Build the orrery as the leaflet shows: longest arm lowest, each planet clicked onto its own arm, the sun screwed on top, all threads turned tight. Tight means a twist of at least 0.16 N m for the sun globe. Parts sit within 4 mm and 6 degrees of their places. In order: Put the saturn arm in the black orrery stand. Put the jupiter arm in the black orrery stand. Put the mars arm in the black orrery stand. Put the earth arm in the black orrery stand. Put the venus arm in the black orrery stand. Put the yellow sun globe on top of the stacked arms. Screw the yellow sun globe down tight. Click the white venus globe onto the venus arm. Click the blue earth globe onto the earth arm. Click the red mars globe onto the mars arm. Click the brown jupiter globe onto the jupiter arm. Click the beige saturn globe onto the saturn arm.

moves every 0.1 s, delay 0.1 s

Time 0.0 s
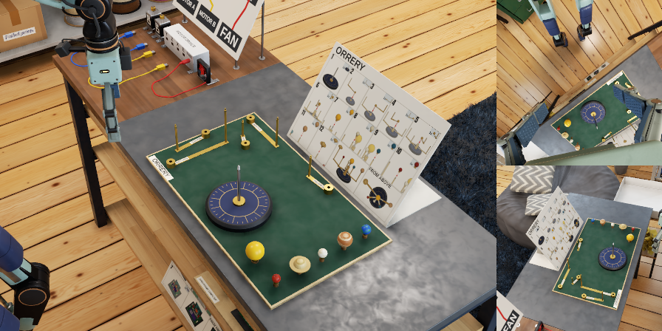C542 R428723532500600500486500599138e344629528

hold
B502499502
B506495506
B512489512
B519484519
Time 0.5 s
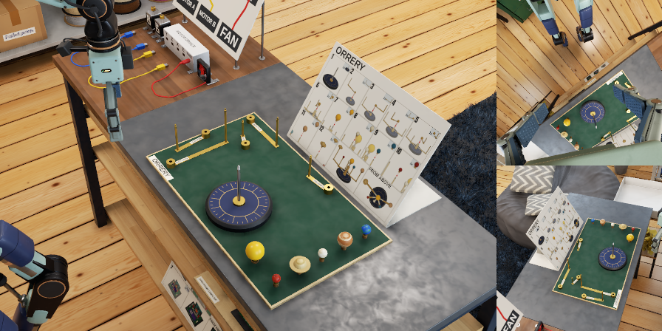C542 R431722533500600500483500599138e346629527

B525479525
B530475530
B534472534
B538469537
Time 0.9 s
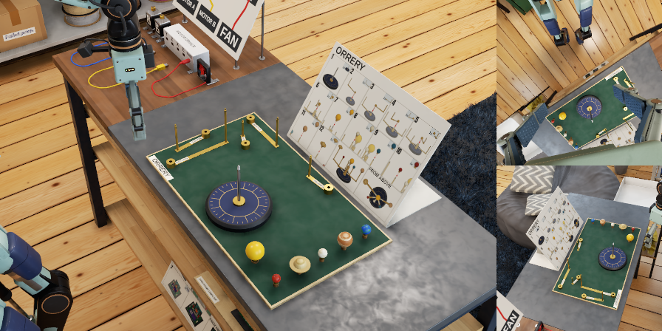C542 R443722534500600500476500597138e360629521

B540468540
B542466542
B543465543
B543465543
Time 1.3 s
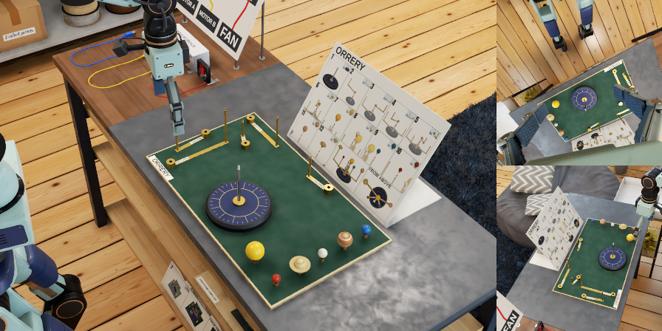C542 R461723538500600500464500593138e380629514

B542466542
B539468539
B536471536
B533474533
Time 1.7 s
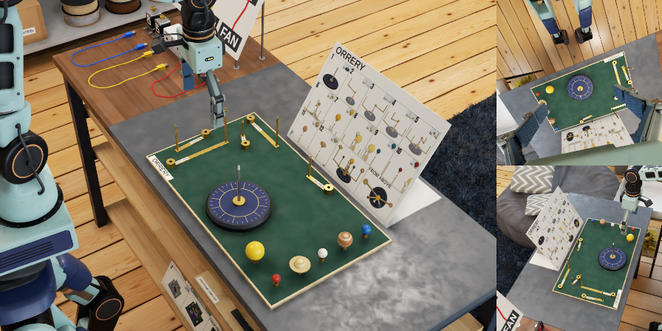C542 R477723543500600500453500588138e400629510

B528477528
B523481523
B516486517
B510491511
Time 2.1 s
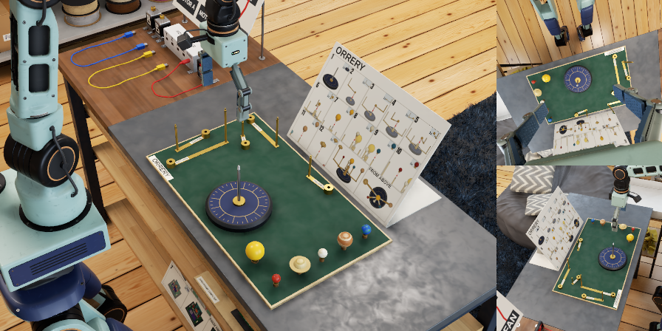C542 R487723548499600500447500584138e412629509

hold
hold
hold
hold
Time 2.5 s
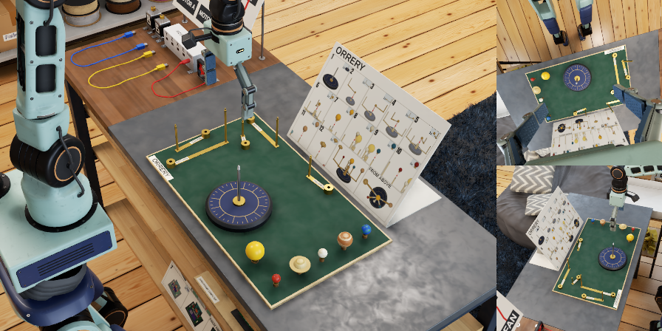C542 R487722548500600500446500584138e413629509

hold
hold
hold
R496507504500495500495
R491515509500490500482
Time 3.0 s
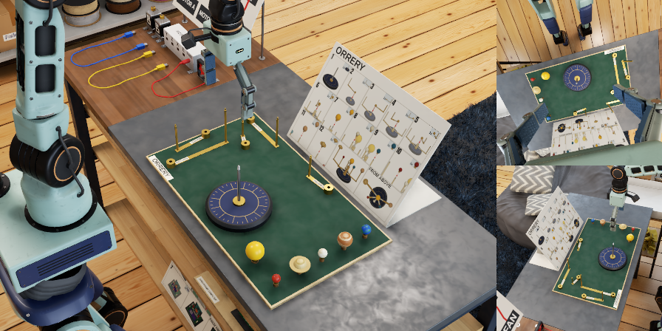C542 R487724549500600500444500583138e413629509

R484526515500483500500
R479534520500477500477
R477539524500474500500
R476541525500473500478
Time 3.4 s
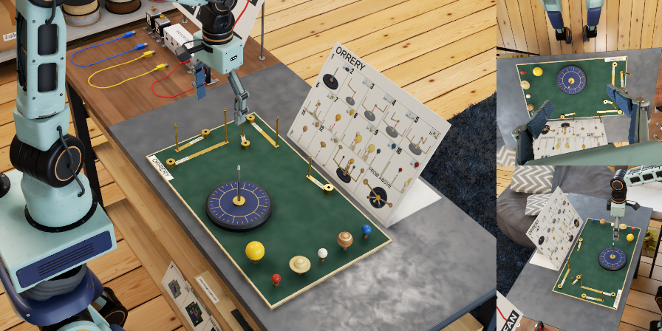C542 R480735555499600500424500565109e414629513

R474543525500472500500
R474543524501472500478
R474542524501472500500
R475541524501472500479
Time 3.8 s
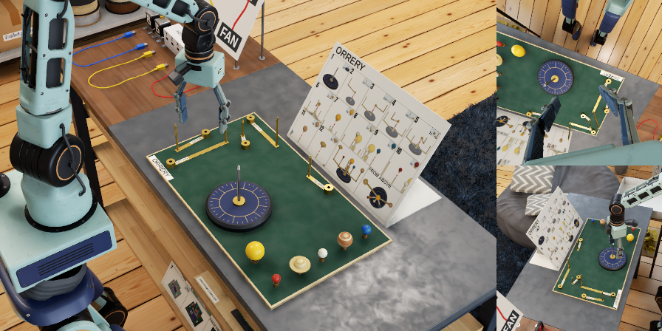C542 R468756567500600499403500523079e417632522

R475542525501472500500
R475541525501472499478
R474541524500472500500
R475541524500472500479
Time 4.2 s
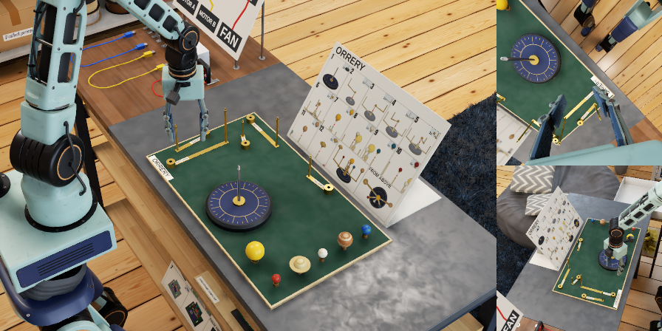C542 R456774578500600499402500480052e421637535

R477541524501473500500
R479538521501476500492
R486530513501485500500
R493522506501494500500
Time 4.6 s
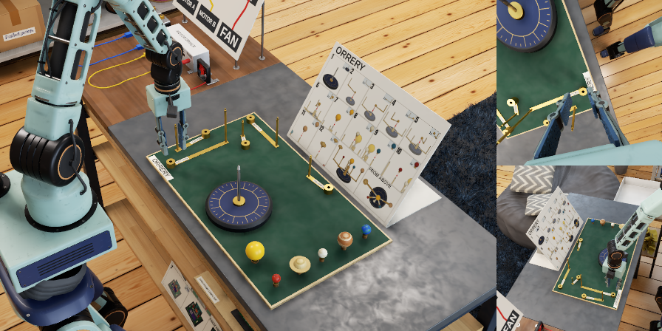C542 R448789586500600499414499450038e425646547

R498511502501498500500
hold
hold
hold
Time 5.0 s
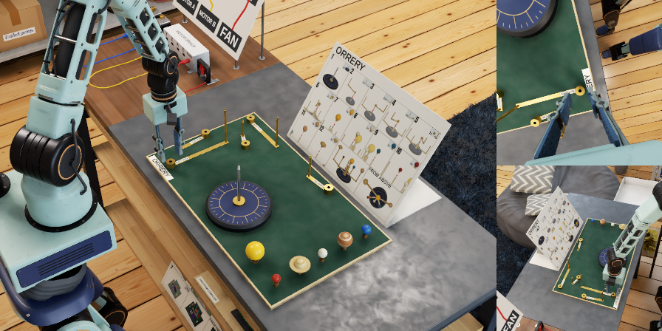C542 R447794587500600500415500447038e426647549

hold
hold
hold
R500505499
R500510497
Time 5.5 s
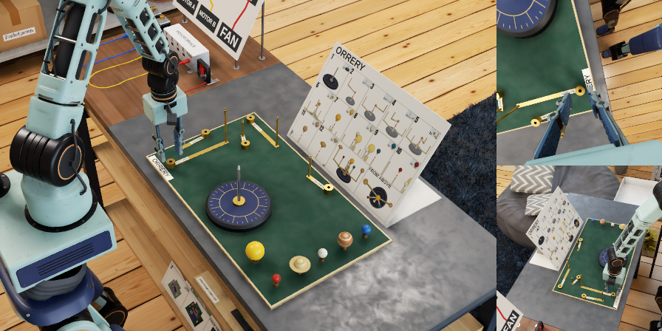C542 R447794587500600500415500447038e426648550

R500512497
R500512498e501507508
R500511499
R500509500
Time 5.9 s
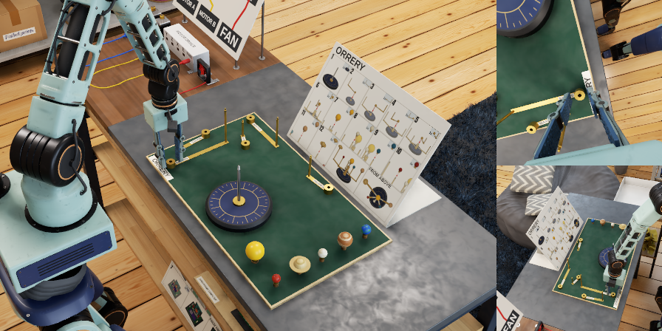C542 R447800586500600500415500447038e427651553

R500505500
R500502500
hold
R500500500500500500462
hold
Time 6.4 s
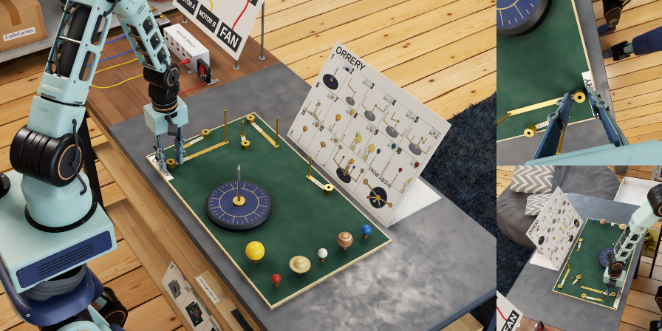C542 R447801586500600500415500447035e428652554

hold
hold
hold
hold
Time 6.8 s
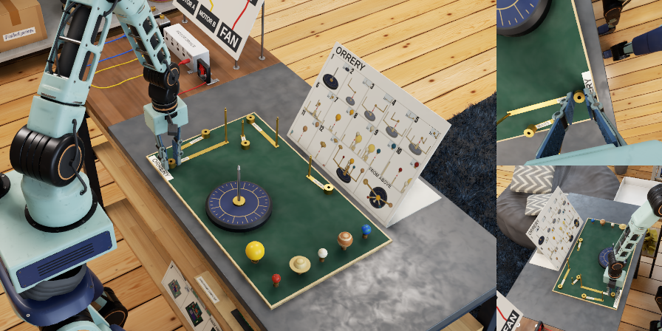C542 R447801586500600500415500447023e428652554

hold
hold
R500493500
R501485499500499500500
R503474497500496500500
